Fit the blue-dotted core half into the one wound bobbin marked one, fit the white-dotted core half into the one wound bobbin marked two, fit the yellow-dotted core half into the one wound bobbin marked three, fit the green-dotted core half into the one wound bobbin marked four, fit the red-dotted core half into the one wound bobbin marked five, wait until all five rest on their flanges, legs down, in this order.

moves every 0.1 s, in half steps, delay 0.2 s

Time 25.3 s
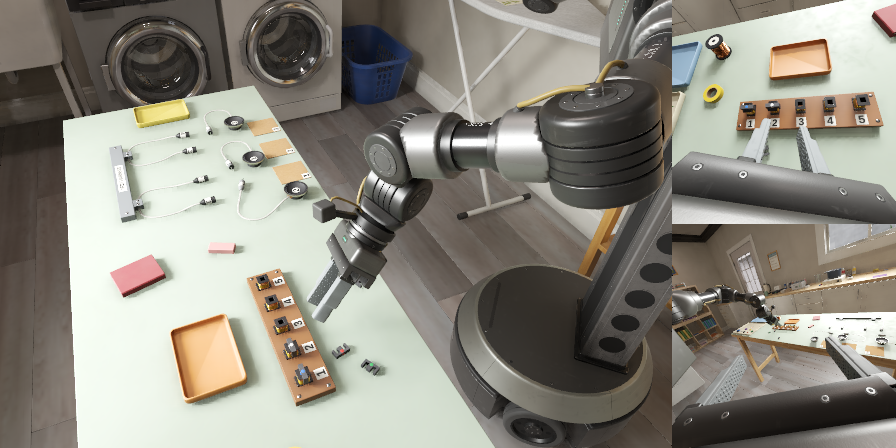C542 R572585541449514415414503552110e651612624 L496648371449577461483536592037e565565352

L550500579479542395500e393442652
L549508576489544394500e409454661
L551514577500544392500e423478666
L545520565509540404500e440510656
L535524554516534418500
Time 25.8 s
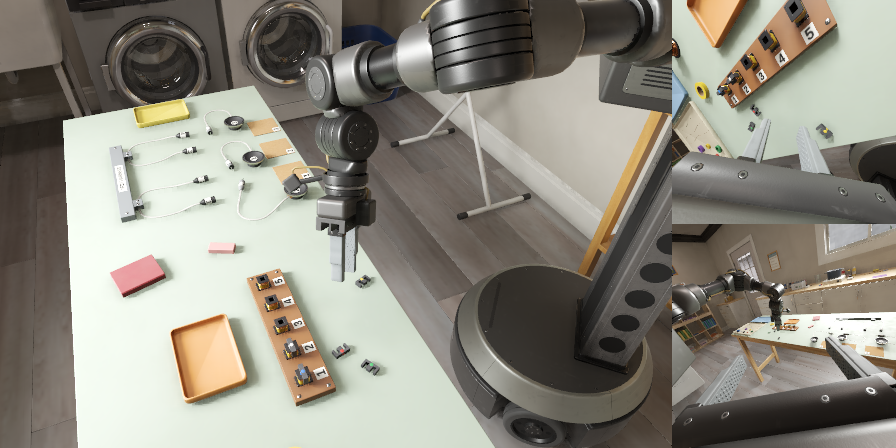C542 R572585541449514415414503552110e651612624 L507648388504589455547538579037e541553382

L524526536515522444500
L513524516509512470500
L507518505
L504512498
L501506498500500500500
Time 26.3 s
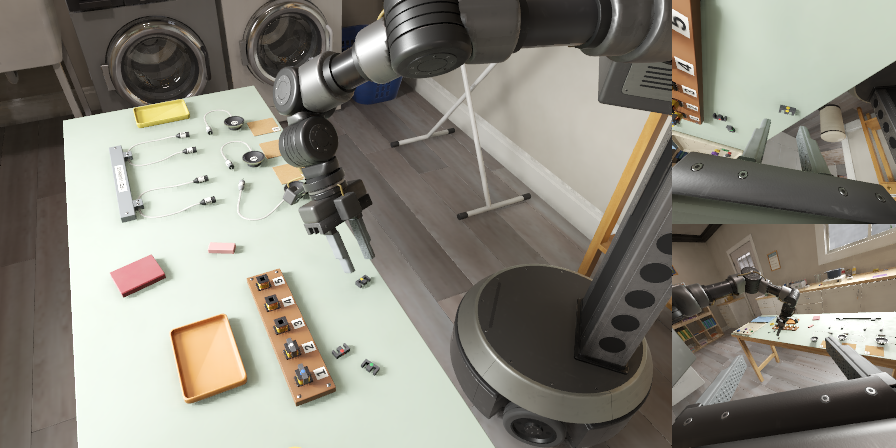C542 R572585541449514415414503552110e651612624 L513654397539582458573500568037e532559409

hold
L500502500
hold
hold
hold
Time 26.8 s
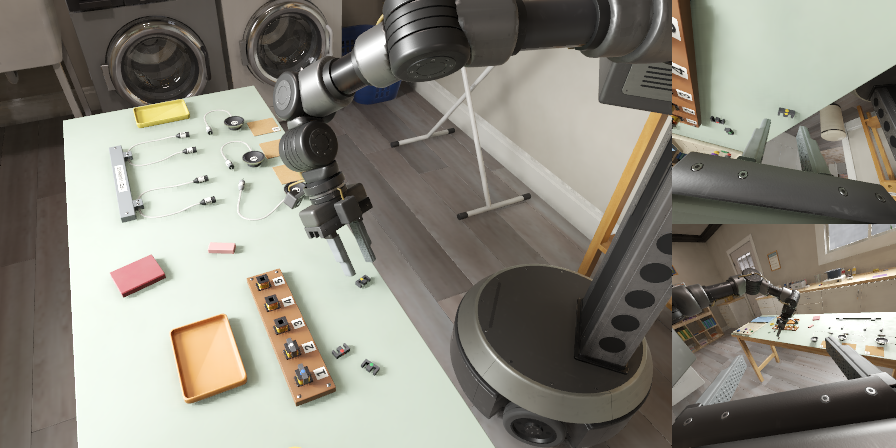C542 R572585541449514415414503552110e651612624 L513655397539582458573500568037e531561410

L501508498
L503516495500498500500
L506524495
L507526493
L506524495
L505518496500500500463
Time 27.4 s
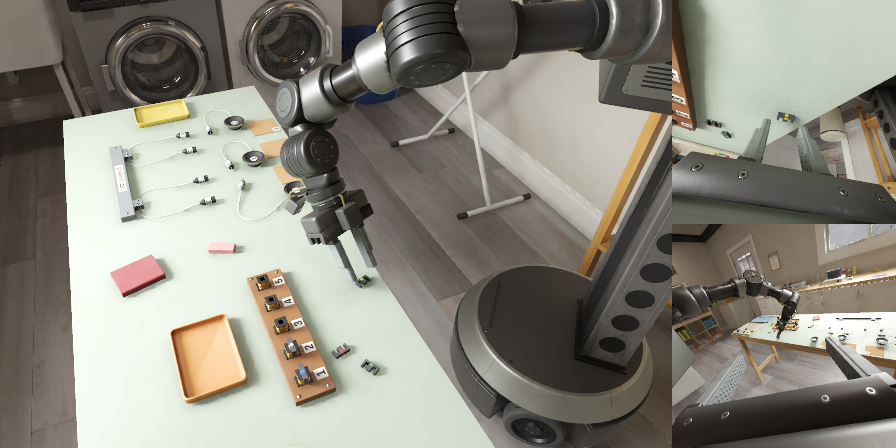C542 R572585541449514415414503552110e651612624 L514658396539582458573500569037e531563409

L501512498
hold
hold
hold
hold
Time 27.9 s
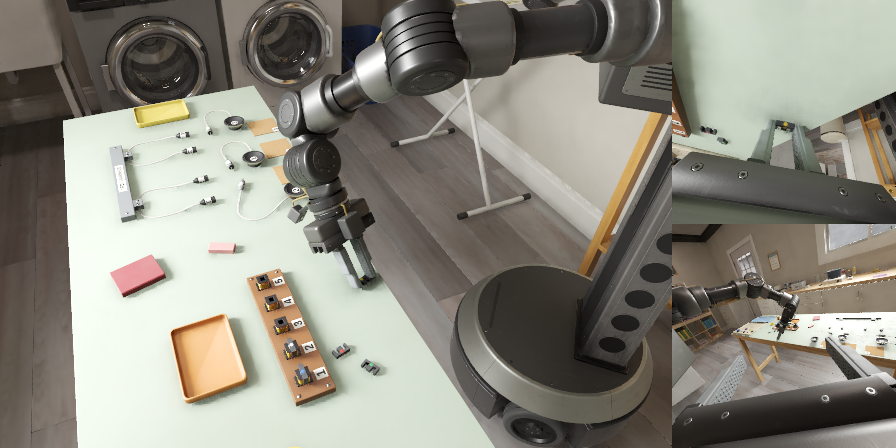C542 R572585541449514415414503552110e651612624 L515662396539582458573500569024e531566409

hold
L500492500
L498480499498498506500
L490462490493490524500
L477448481488480548500
L460442467486468573500
L447446458488462590500
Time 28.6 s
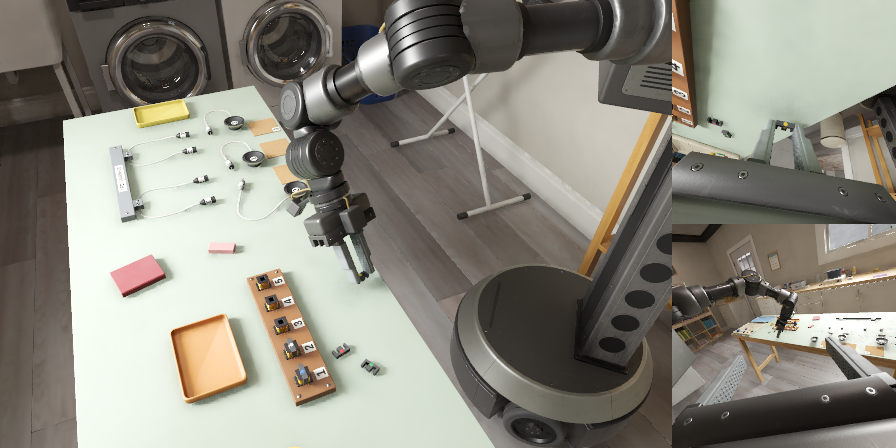C542 R572585541449514415414503552110e651612624 L514657394533584457570509571024e532562406

L438458452496456600500
L437470451505454604500
L435486450515456604500
L434496451525460603500e575554379
L436506452533464596500e587576380
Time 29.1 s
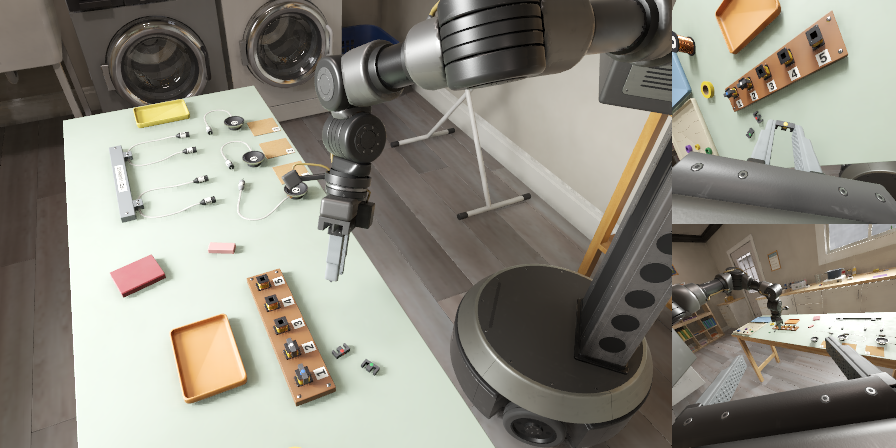C542 R572585541449514415414503551110e651612624 L500647384481587456518548586024e543551380

L441512451537468590500e597580390
L451516456538474578500e593564406
L462516464536482564500e583548431
L472516473528490547500
L483520483515496528500
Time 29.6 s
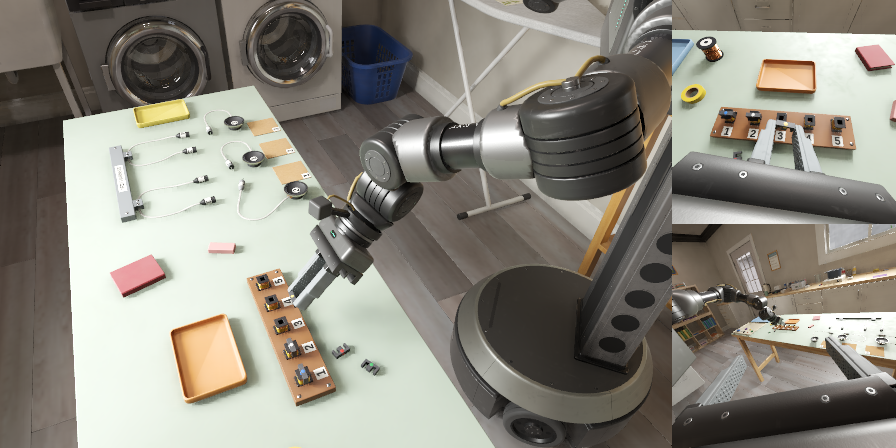C542 R572585541449514415414503552110e651612624 L486649374434566465466515593024e562565355

L491522491506500512500
L496518499
L499512502
L499506502
hold
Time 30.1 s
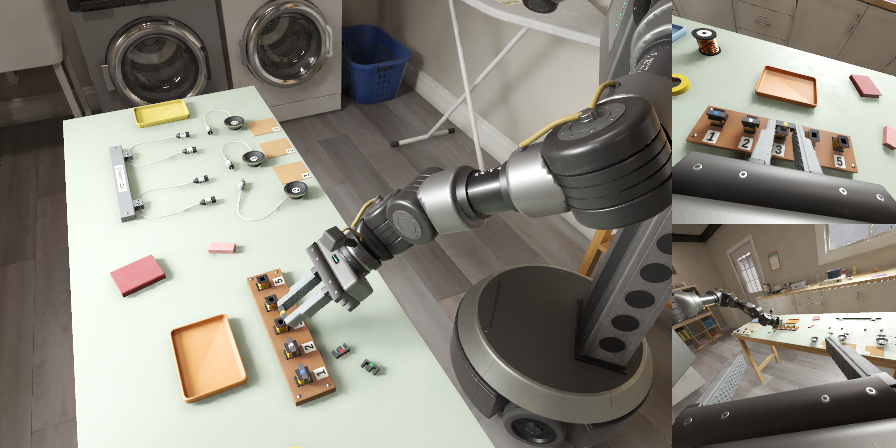C542 R572585541449514415414503552110e651612624 L483653371424557469461500592024e568570350

hold
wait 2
L500504500
L498506499
L497508498
L497508498
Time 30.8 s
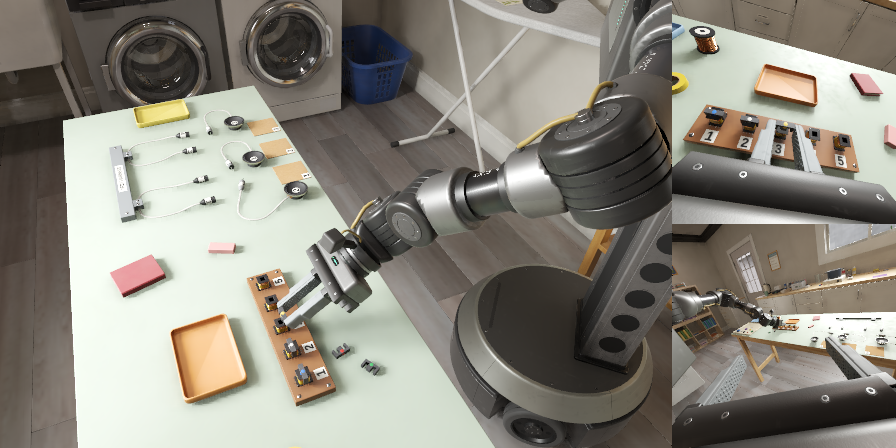C542 R572585541449514415414503552110e651612624 L483654371424558469462500592024e568570350

L497508498
L498506499
L498508499
L498508499
L498508499
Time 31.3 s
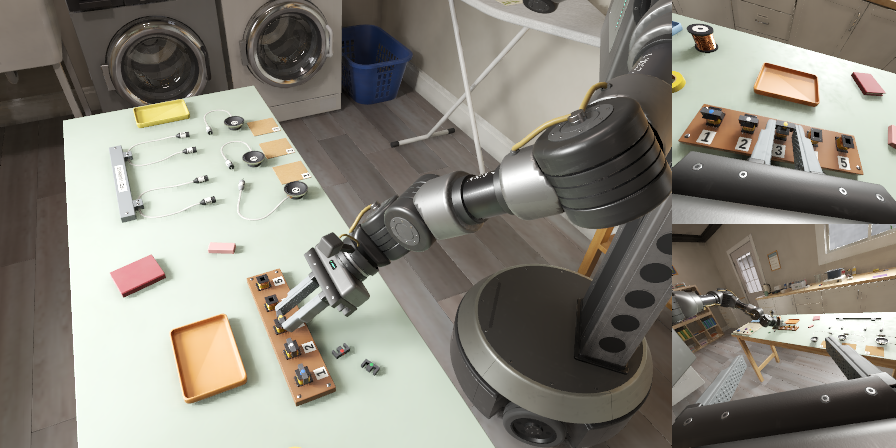C542 R572585541449514415414503552110e651612624 L482656370424557469462500592024e567571351

L500506500
L500506500
L500506500
hold
hold
